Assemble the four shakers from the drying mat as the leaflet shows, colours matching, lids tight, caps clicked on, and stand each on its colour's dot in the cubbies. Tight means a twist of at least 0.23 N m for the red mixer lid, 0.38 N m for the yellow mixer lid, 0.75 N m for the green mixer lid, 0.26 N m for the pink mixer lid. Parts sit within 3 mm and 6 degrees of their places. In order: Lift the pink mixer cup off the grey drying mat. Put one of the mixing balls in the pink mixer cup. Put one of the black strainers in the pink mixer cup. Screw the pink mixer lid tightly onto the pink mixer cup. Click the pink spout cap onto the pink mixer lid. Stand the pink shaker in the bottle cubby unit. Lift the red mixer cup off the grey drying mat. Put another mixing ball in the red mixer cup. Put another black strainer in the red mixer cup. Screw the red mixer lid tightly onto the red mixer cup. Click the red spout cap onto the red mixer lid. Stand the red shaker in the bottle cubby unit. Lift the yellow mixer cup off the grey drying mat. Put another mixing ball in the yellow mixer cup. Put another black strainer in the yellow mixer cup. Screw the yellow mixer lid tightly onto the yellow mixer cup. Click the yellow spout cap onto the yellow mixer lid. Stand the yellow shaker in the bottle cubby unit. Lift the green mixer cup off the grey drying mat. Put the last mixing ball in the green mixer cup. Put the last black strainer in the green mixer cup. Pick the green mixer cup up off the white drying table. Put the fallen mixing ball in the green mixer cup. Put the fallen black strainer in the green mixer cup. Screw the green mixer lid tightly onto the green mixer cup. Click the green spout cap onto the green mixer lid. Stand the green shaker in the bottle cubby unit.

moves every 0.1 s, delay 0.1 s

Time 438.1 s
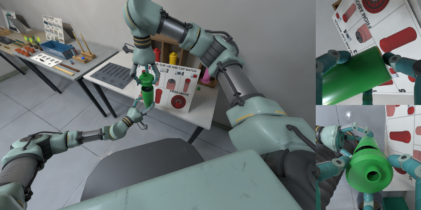C552 R482578355500600500586500551065t500461646i536521646m465521646e547543344 L482623354564500577502600498058t500533646i533480646m467479646e386597279 E485552

R501499499
R502499499 L502498499
hold
R502499499
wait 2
R501508496503500502500
R502517493505500505500
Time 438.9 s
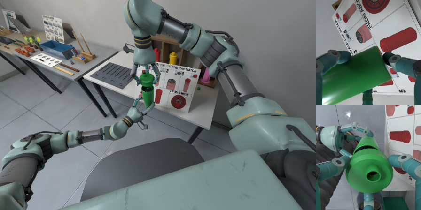C552 R482578355500600500586500551065t500461646i536521646m465521646e547543344 L482623354564500577502600498058t500533646i533480646m467479646e386597279 E485552

R503523492506500506500
R504522494505500507500
R504517497
R502512498502500503500
R498507501
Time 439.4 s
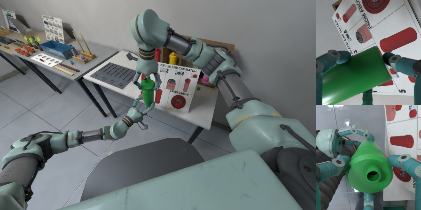C552 R483586353493600506586503551065t500461646i536521646m465521646e551553344 L482623354564500577502600498058t500533646i533480646m467479646e386597279 E485552

R494504503500500500500
R493502503498500497500
R495503502497500494500
R498504500496500493500 Li462511484
R500505499496500493500
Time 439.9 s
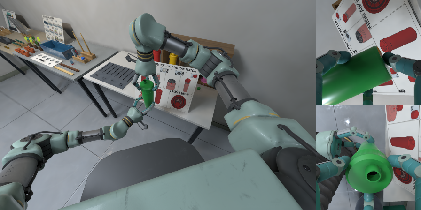C552 R481588355496600504586502551065t500461646i536521646m465521646e549555344 L482623354564500577502600497058t500533646i533480646m466479646e386597279 E485552

R502505498
R502504498 Li463510484
R502502498
hold
hold
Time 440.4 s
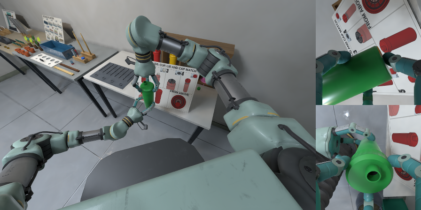C552 R482590354501600501586499551065t500461646i536521646m465521646e547553344 L482623354564501577502600498058t500533646i533480646m466479646e386597279 E485552

hold
R501500499500513500500e498502500 L500497499501498500500
R501500499501528500500 L501497498501496500500
R501500499501547500500 L502497498501493499500
R501500499501560500500 L502497498500490499500
R501500499501568501500 L502497498500489500500
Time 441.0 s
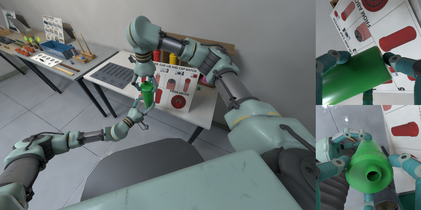C552 R482590354501600501597499523065t500461646i536521646m466521646e548552344 L482623354561500579502600498058t500533646i533480646m466479646e386598279 E485552

R501500499501572501500m535479483 L501498498500488500500
R501500499501573501500 L501497498500488500500
R501500499501573501500e504477498 L502498498500488500500
R501500499501573501500 L502498498500488500500
R501501499501573501500 L502498498500488500500t500488496e516515499
